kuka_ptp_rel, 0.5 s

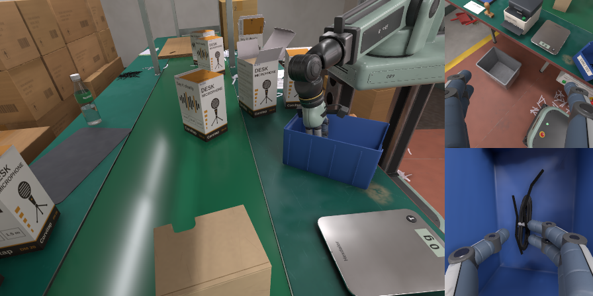R joints 57 79 12 9 -96 -19, 273 -445 802, -3 33 -94, 78 -58 -23, 26, tips 0 -22 145, 12 21 147, -12 21 147. L joints -6 104 9 33 -77 39, 549 -16 1042, 35 -58 -74, -84 -54 2, 126, tips 0 75 145, 12 -74 147, -12 -74 147. Torso joints 607. Camera 848 -739 1210, -83 0 -56, 5 100 -8

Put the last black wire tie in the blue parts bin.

R: PTP_REL {A1 0.79, A2 7.23, A3 -0.1, A4 -0.05, A5 -6.94, A6 0.27}
R: GRIP(25.9)
